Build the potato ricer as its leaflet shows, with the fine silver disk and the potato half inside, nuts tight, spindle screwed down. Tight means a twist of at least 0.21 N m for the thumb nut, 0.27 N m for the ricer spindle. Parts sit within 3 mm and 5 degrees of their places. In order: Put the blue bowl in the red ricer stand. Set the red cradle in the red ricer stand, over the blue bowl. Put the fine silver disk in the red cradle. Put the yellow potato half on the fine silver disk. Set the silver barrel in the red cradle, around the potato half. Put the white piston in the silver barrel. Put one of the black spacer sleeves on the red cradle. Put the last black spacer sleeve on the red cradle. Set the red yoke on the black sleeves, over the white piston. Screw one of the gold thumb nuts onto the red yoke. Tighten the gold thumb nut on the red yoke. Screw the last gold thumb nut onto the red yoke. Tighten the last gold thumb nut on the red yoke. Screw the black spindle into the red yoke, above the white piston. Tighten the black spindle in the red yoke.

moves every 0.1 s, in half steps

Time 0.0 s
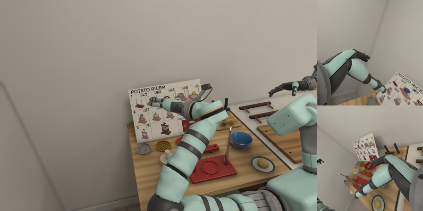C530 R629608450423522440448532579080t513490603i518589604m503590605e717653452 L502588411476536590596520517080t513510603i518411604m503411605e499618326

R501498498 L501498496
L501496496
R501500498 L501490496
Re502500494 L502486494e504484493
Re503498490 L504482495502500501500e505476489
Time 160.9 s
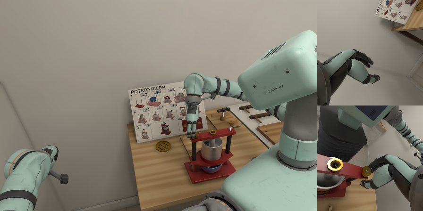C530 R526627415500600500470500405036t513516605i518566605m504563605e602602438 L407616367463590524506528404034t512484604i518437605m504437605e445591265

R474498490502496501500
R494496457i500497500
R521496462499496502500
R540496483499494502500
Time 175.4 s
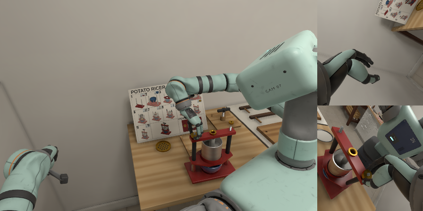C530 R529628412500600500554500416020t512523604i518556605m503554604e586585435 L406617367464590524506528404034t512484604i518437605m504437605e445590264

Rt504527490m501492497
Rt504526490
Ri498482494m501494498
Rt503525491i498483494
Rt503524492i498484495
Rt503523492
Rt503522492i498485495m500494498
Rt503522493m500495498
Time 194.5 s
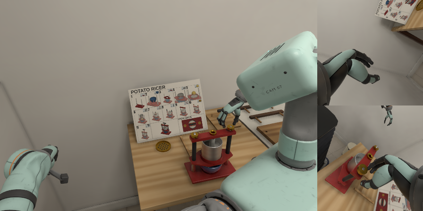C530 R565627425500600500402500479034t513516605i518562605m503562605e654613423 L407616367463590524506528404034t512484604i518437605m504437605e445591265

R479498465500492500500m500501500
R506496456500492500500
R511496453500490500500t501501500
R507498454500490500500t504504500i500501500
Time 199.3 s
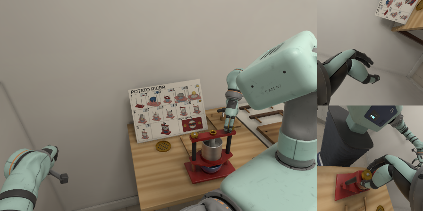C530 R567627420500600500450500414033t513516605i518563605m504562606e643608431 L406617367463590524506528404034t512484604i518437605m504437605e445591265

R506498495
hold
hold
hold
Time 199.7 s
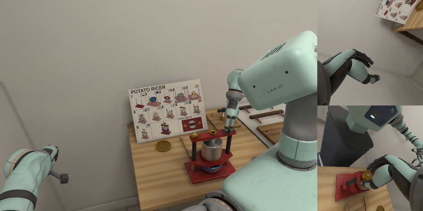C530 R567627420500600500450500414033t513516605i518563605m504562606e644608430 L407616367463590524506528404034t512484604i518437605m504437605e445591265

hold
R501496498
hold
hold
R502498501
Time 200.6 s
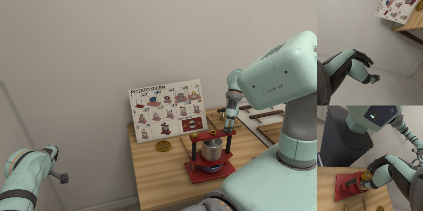C530 R566627419500600500450500414034t513515605i518563605m504562606e643608431 L407616367463590524506528404034t512484604i518437605m504437605e445591265

R518496466500496500500
R530498482500496500500
R539498517500496500500t501506499
R519496537500494500500t501503500
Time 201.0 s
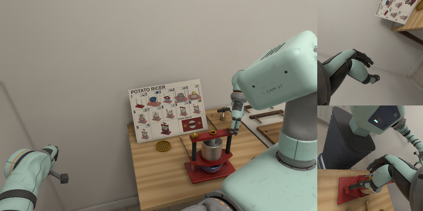C530 R572627417500600500452500412034t513516605i518563605m504562606e649606428 L407616367463590524506528404034t512484604i518437605m504437605e445591264

R479498529500494500500t500501500
R455500527500496500500t500499500
R453498534500496500500
R464498517502496501500
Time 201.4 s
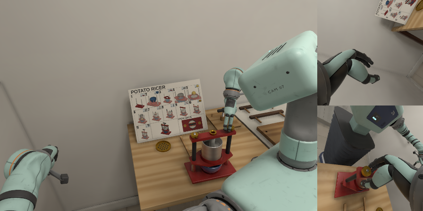C530 R565627424500600500456500410036t513516604i518567606m504563606e640606433 L407616367463590524506528404034t512484604i518437605m504437605e445591265

R479498471502496501500i499495499
R501496452502496501500e494518498
R528496468501494502500i499500500
R542498479499494502500i500501500
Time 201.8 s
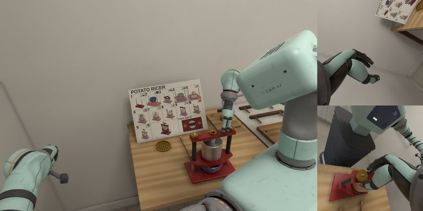C530 R564627418499600501460501409036t510514604i517562605m504562606e639608432 L407616367463590524506528404034t512484604i518437605m504437605e445590264

R541498472498496499500
R537498486498496499500t504506500
R535498523500494500500t504507500
R514496537501494498500t501503500
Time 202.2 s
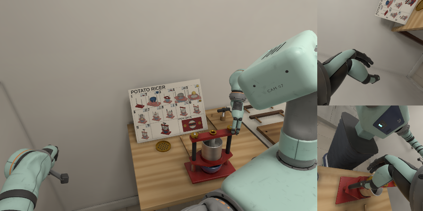C530 R572627418499600501463500407034t513516604i518563605m504562606e646605430 L407616367463590524506528404034t512484604i518437605m504437605e445591264

R476498526501496498500
R453498520500496500500t499499500
R450498529500496500500
R461498512500496500500
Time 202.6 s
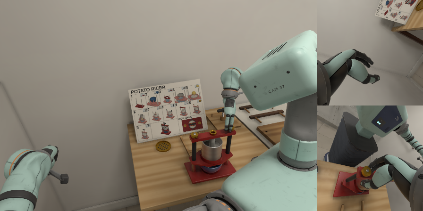C530 R566627423500600500466500406036t513516605i518567605m504564606e637605434 L407616367463590524506528404034t512484604i518437605m504437605e445591265

R480498469502496501500i499495500
R505498454501494502500i500498500
R534496470499494502500
R545496482500496500500
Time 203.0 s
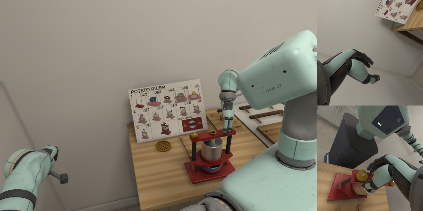C530 R564627418499600500471500404036t510514605i518562605m504562606e637606433 L407617367464590524506528404034t512484604i518437605m504437605e445590264

R544498477500496500500
R538498492500494500500t505506500
R532498526498494499500t504508500
R508498538498496499500t502503500e497492503
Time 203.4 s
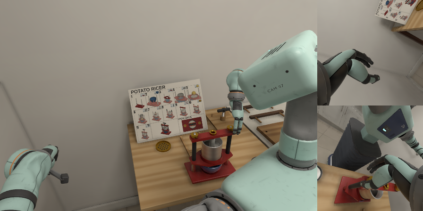C530 R573627419499600500474500403034t513516605i518562605m504562606e644603431 L407616367463590524506528404034t512484604i518437605m504437605e445590264

R472498523500496500500t500501500e462506516
R450498515501494498500t499499500
R448498522
R461498505502496501500
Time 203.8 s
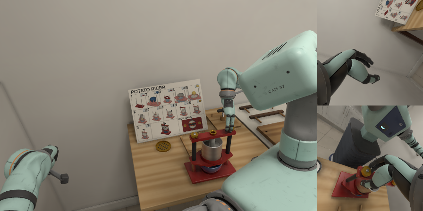C530 R564627423501600500478500402036t513516605i518567605m504563606e634604435 L407616367463590524506528404034t512484604i518437605m504437605e445591265

R482498468501494502500i499495500
R511498455
R536496475500496500500
R547498489500494500500
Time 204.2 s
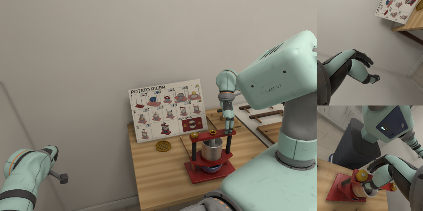C530 R565627418500600500482500402036t510514605i517562605m504562606e635605434 L407617367464590524506528404034t512484604i518437605m504437605e445590264

R547498482500494500500t503502500i500501500
R539498495t505505500
R529498529498496499500t504507500
R503498538500494500500t501503500
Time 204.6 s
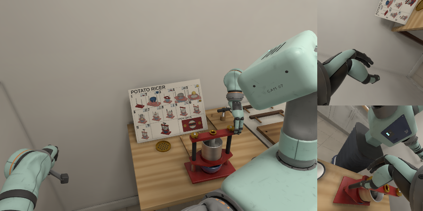C530 R573627419500600500485500401034t513516605i518563605m504562606e642602432 L407616367463590524506528404034t512484604i518437605m504437605e445590264

R469498520500494500500
R450498508500494500500t499499500
R446498516
R460498501502496501500i500497500
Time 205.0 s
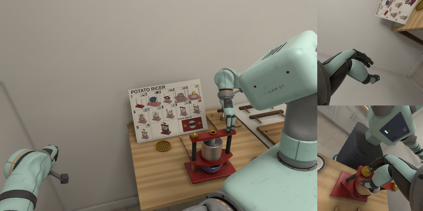C530 R564627423500600500490500401036t513516605i518567606m504563606e632602436 L407616367463590524506528404034t512484604i518437605m504437605e445591265

R487498465502496501500
R517496457500496500500
R537496479499494502500e527506491
R548498493499494502500
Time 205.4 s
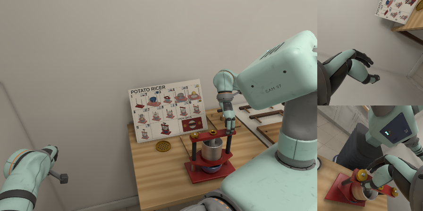C530 R565627418500600500493500400036t511514605i518562606m504562606e633604435 L407616367463590524506528404034t512484604i518437605m504437605e445590264

R548498487500496500500t502502500
R540498499499496498500t504505500
R526498532498494499500t504507500
R499498539500494500500t501503500
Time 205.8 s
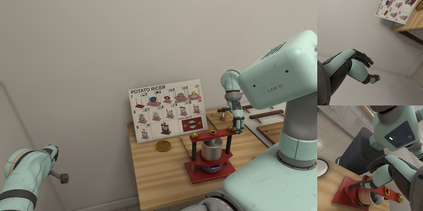C530 R573627420499600500497500400034t513516605i518562606m504562606e640601433 L407616367463590524506528404034t512484604i518437605m504437605e445590264

R466498515
R449498502500496500500t499500500
R443498509502494501500
R459498497502496501500
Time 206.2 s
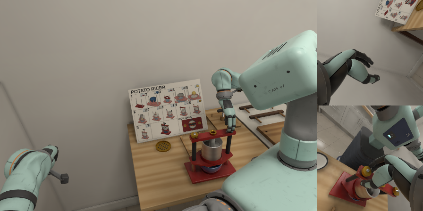C530 R563628423500600500502500400036t513516605i519567606m504563606e629601437 L407616367463590524506528404034t512484604i518437605m504437605e445591265

R490498464502496501500i499495499
R520496458499494502500
R540496483499496502500
R549498497500496500500i500501500
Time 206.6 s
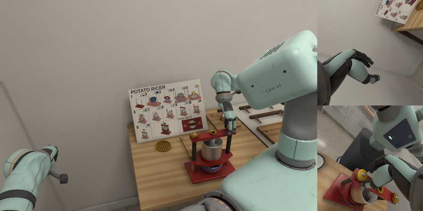C530 R565627417499600500505500400035t510514605i518562605m504562606e631602436 L406617367464590524506528404034t512484604i518437605m504437605e445590264

R550498494500494500500t503502500
R541498503500494500500t506505499
R522498533498496499500t505507499
R495498540498496499500t502503499
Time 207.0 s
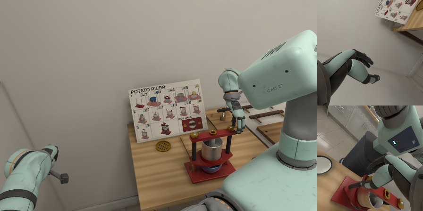C530 R573628420499600500509500400034t513516604i518563605m504562606e638598434 L407616367463590524506528404034t512484604i518437605m504437605e445590264

R465498513501494498500t499500500
R462498489502494499500
R480498484502496501500
R498498487i500499500
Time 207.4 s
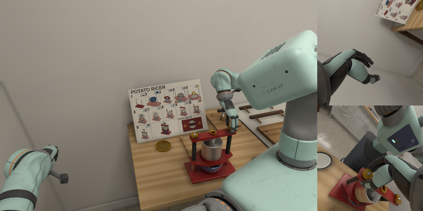C530 R566628421500600500513500401034t513516604i518563605m504563606e631599436 L406617367464590524506528404034t512484604i518437605m504437605e445591265

R506498493499498502500
hold
R503496497500500500500
hold
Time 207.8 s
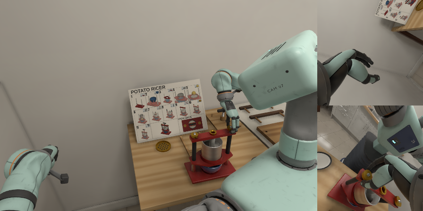C530 R567628420500600500514500401034t513516604i518562605m504562606e631599436 L407616367463590524506528404034t512484604i518437605m504437605e445590264

hold
R504498493e500510500
R513498485
R528498483
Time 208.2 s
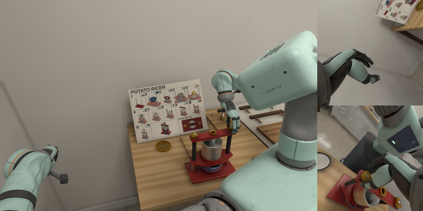C530 R568628418500600500514500401035t512514604i518562605m504562606e632600436 L407617367464590524506528404034t512484604i518437605m504437605e445591265

R538498490
R529498517t502505500
R507498542
R478498527t501501500
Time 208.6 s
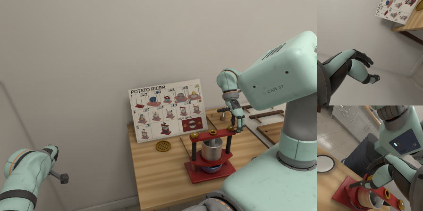C530 R572628422499600500514500401033t512516604i518562605m504562606e636598435 L407616367463590524506528404034t512484604i518437605m504437605e445591264

R456498500
R445498497
R448498500
R477498479
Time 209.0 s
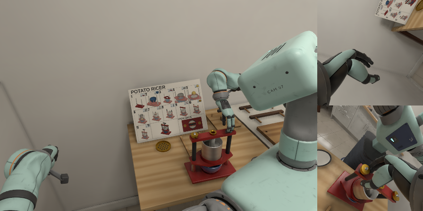C530 R562628422500600500514500401035t513516604i518565605m504563606e626599438 L407616367463590524506528404034t512484604i518437605m504437605e445591265

R511498455i499496500
R536498471i500499500
R546498499
R548498501
